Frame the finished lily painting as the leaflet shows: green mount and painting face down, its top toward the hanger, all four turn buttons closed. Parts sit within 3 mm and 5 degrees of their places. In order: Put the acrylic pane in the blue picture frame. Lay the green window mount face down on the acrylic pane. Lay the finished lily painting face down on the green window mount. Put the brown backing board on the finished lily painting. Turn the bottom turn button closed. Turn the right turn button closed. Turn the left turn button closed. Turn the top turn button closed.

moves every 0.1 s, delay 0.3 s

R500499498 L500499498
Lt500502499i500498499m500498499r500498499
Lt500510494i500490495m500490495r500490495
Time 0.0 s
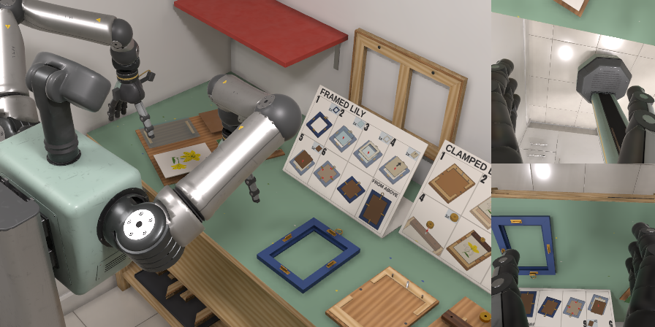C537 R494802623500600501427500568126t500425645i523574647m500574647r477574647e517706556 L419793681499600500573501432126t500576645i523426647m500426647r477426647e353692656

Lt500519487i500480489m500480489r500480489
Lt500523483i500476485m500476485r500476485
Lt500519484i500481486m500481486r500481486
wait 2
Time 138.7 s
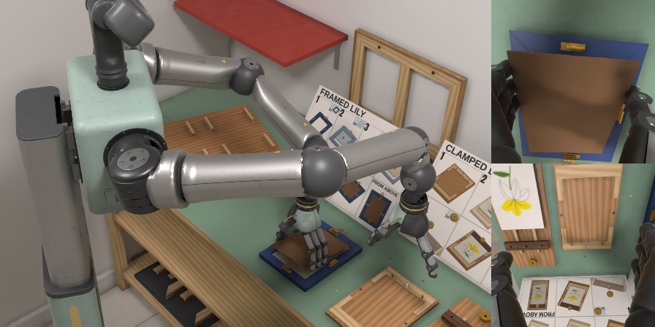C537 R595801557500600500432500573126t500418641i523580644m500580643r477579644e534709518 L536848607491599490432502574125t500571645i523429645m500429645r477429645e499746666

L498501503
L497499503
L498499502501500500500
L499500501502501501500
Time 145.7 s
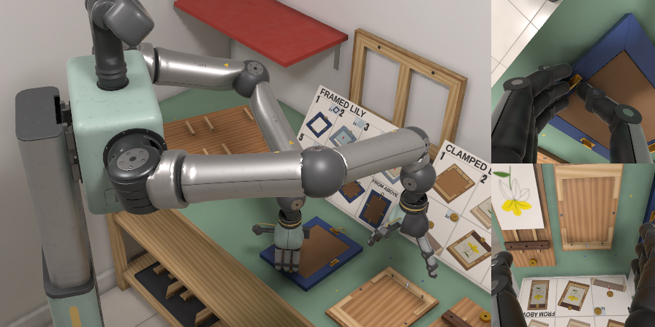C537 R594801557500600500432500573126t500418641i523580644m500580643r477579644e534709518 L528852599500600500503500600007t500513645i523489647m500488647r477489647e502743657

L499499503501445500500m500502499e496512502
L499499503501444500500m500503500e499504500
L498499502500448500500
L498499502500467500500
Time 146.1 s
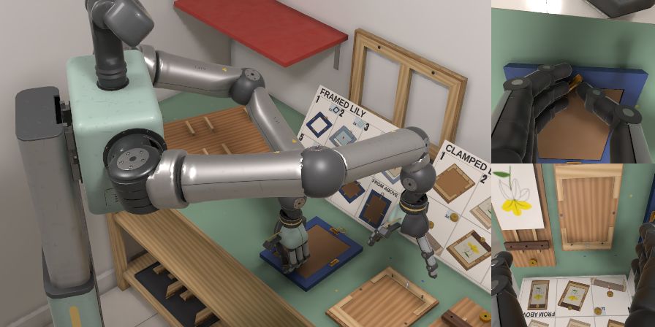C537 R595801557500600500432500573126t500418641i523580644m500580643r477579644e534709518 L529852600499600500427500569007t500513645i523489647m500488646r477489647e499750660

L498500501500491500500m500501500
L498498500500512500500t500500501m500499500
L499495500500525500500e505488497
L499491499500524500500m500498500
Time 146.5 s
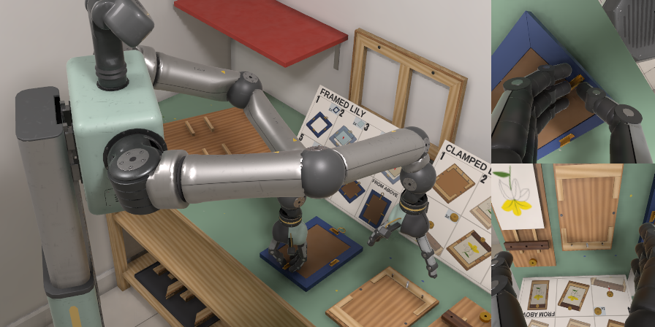C537 R594801557500600500432500573126t500418641i523580644m500580643r477579644e534710518 L529852601500600500400500508005t500513645i523489647m500490647r477489647e498753662

L500488499500519499500t500500499m500499500
L503491501500522499500t500500499
L507496502499529500500
L511498502499539500500
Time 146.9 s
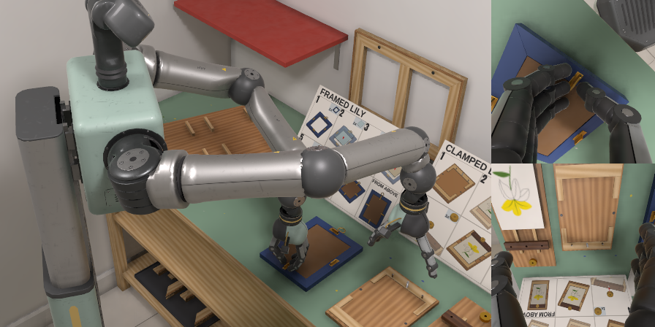C537 R595801557500600500432500573126t500418641i523580644m500580643r477579644e534710518 L528850601499600500405499531007t500513646i523489647m500489647r477489647e499749661

L514497501500547500500e507482487
L514497501500550499500e506484488
L514497501500550499500
L513498502500551500500
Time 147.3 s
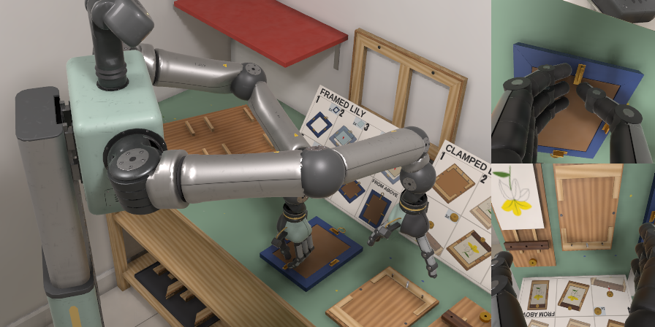C537 R594801557500600500432500573126t500418641i523580644m500580643r477579644e534710518 L532848601500600500428500569007t500513645i523489647m500488647r477489647e501745660

L514498502499551500500
L514498502499551499500
L515498502500551499500
L514499501500551499500e503484480
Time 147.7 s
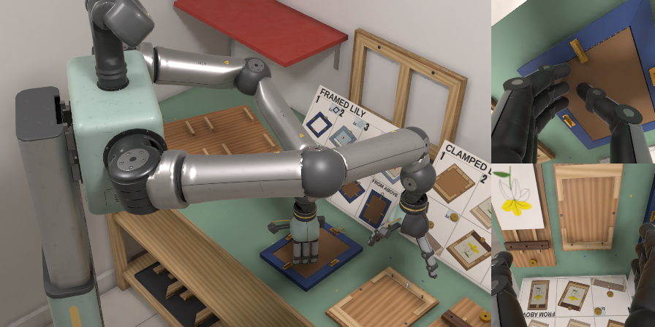C537 R594801557500600500432500573126t500418641i523580644m500580643r477579644e534710518 L539847601500600501496499600007t500513645i523489647m500488647r477489647e503738655

L514499502500551499500e502490483
L514499502500551499500e500506490
L514500502499551500500e499511491
L514501503499551500500e499512490
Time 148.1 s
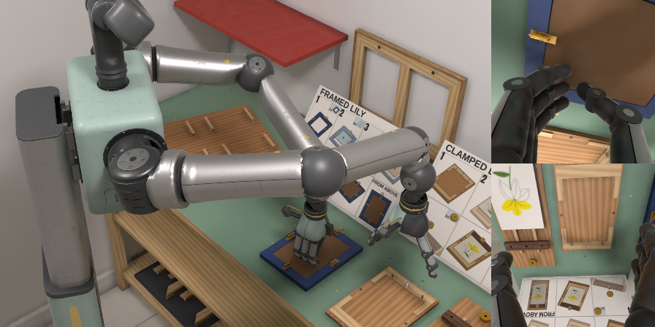C537 R595801557500600500432500573126t500418641i523580644m500580643r477579644e534710518 L545847602500600500567500574007t500513645i523489647m500488647r477489647e505731648

L514500502500551499500e499511487
L513500501500551499500e498512486
L512501502500549499500e499510484
L511501502500543499500e498510484
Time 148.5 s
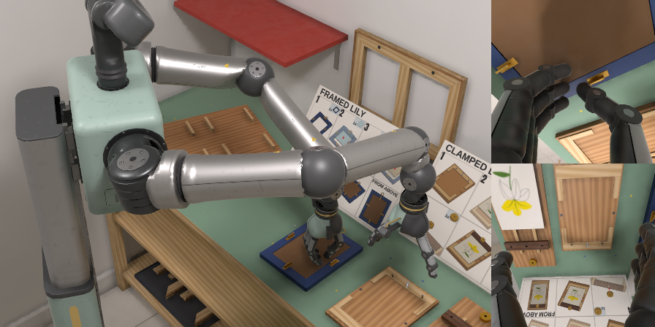C537 R594801557500600500432500573126t500418641i523580644m500580643r477579644e534710518 L553847603500600500600500506007t500513645i523489647m500488647r477489647e505734644

L509500501500534499500e497509486
L504500501500519500500
L500499501500506500500
hold
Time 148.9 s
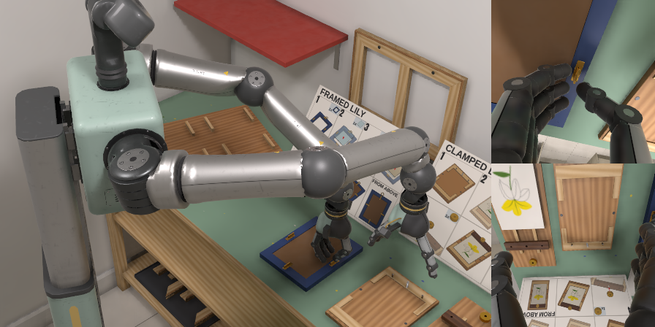C537 R595801557500600500432500573126t500418641i523580644m500580643r477579644e534709518 L559848603500600500579500438007t500513645i523489647m500488647r477489647e504737639

hold
hold
hold
L498499502
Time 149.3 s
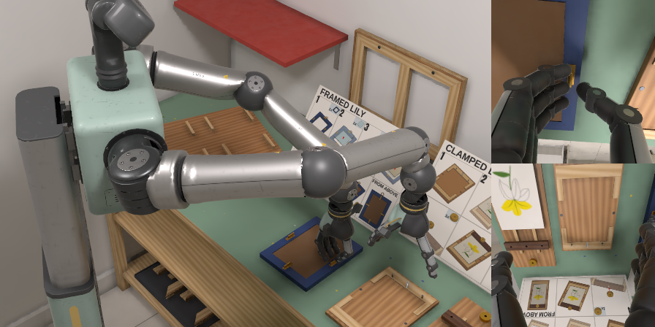C537 R594801557500600500432500573126t500418641i523580644m500580643r477579644e534709518 L560848603500600500567501426007t500513645i523489647m500488647r477489647e504738637

L497498502
hold
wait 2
L498500502499501500500
L498502503
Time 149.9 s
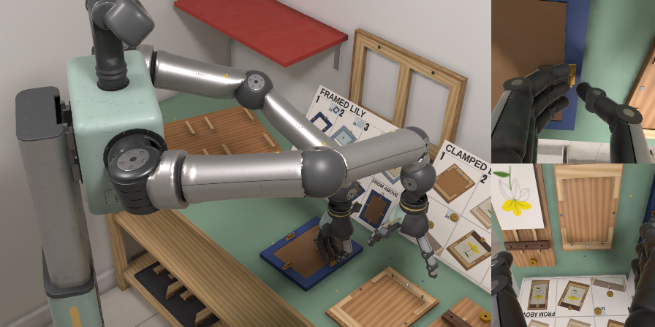C537 R594801557500600500432500573126t500418641i523580644m500580643r477579644e534709518 L560848604500600500567500426007t500513645i523489647m500488647r477489647e504738638

L498506503500499499500
L498509502500495499500
L498508501500486500500
L498505500500475500500
L498501500500462500500
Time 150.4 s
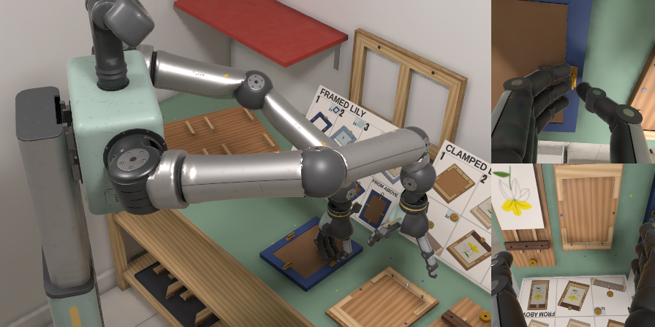C537 R594801557500600500432500573126t500418641i523580644m500580643r477579644e534709518 L560849604500600500567500426007t500513645i523489647m500488647r477489647e504739638

L498500502500450501500
L497499503500445501500
L496499502501444500500
L495499502501445500500m500501500
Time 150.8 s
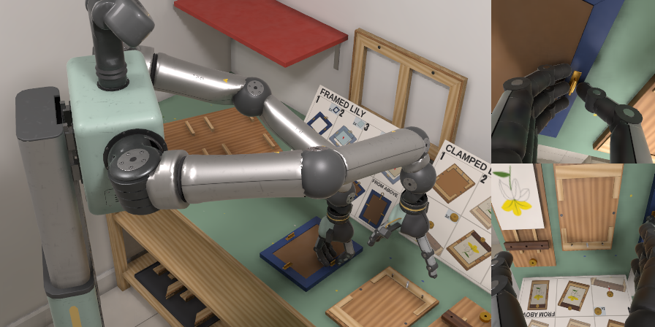C537 R595801557500600500432500573126t500418641i523580644m500580643r477579644e534709518 L560852604500600500590500456007t500513645i523489647m500488647r477489647e503744637

L495499501500445501500
L495499501500444501500t500499500m500502499
L496499500500444500500t500498501m500503499
L496500500500444500500
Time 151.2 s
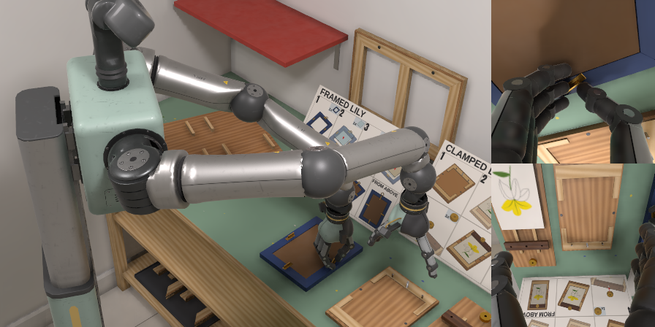C537 R594801557500600500432500573126t500418641i523580644m500580643r477579644e534709518 L560852604501600501593499537008t500513645i523489647m500488647r477489647e502748639

L496500500500448501500t500498500m500503498
L497499501500468501500
L498499501500491500500
L499497501500512499500t500501499m500500501
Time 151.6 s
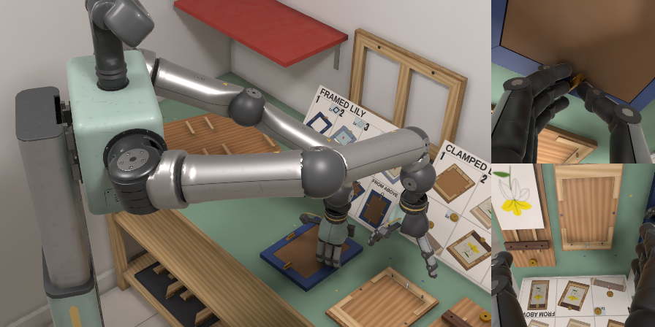C537 R594801557500600500432500573126t500418641i523580644m500580643r477579644e534710518 L559852604500600501533499594007t500513646i523489647m500489647r477489647e500753640

L499494501500524499500t500501498
L498490501500523500500
L497488502500519500500t500501500m500502501
L493490508500522500500t500500501m500501500
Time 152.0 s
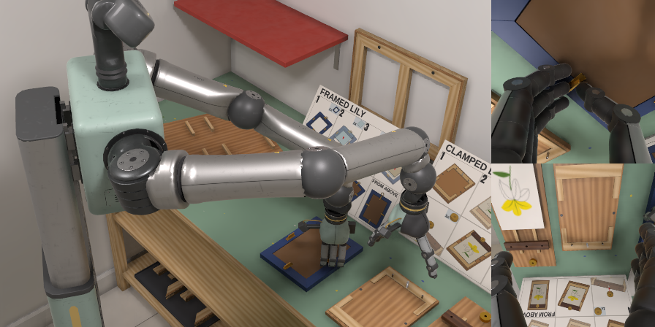C537 R595801557500600500432500573126t500418641i523580644m500580643r477579644e534710518 L559852604500600501513499599007t500513645i523489647m500488646r477489647e500754639

L487494514500530500500
L481496520499539499500m500500499e501492537
L478495524499546499500e499488542
L476496525500550500500e497489537
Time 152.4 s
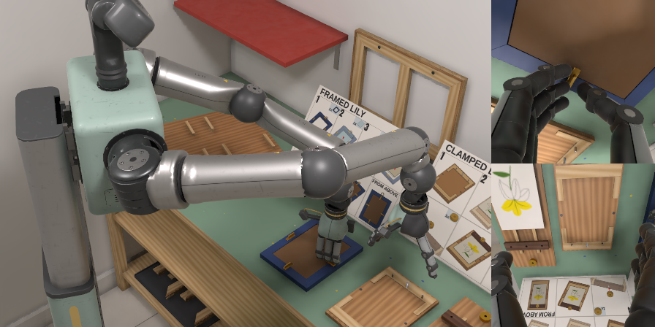C537 R595801557500600500432500573126t500418641i523580644m500580643r477579644e534710518 L558848605500600501546499589007t500514645i523489647m500489648r477489647e501751644

L477498523500550500500
L477499523500550500500
L477500524500551500500
L477501525500550500500
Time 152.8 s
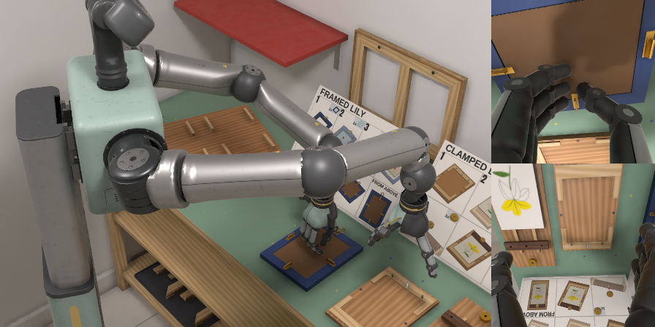C537 R594801557500600500432500573126t500418641i523580644m500580643r477579644e534710518 L549847615501600501591499541006t500513645i523489647m500489647r477489647e500747662

L478502524500549500500
L481501520500542500500
L485501516500533500500
L491501509500519500500
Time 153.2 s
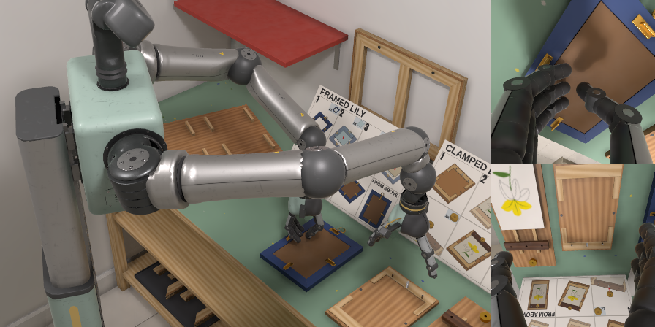C537 R594801557500600500432500573126t500418641i523580644m500580643r477579644e534710518 L539847625501600501594500466006t500513645i523489647m500489647r477489647e497741675

hold
hold
hold
hold
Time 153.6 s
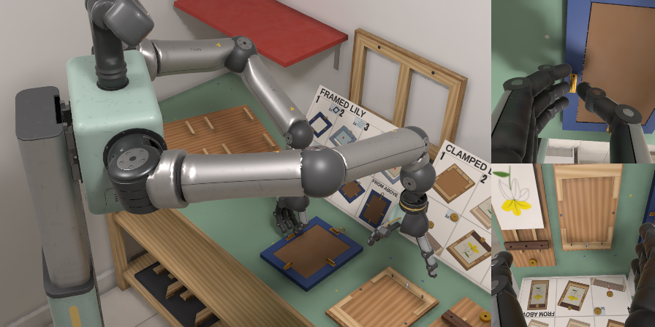C537 R594801557500600500432500573126t500418641i523580644m500580643r477579644e534710518 L533848632501600500566500425006t500513645i523489647m500489647r477489647e495737682

hold
hold
L500499500
hold
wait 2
